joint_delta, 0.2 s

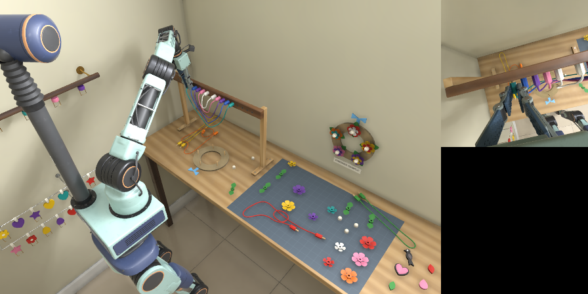R joints -15 51 45 55 -44 75 51, 615 357 351, 24 1 -97, 2 -100 0, 14. Torso joints 408. Base. Camera -222 -787 1123, 50 57 -65, 71 -70 -7

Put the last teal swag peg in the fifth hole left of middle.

R493517494467492498485486 B500500500
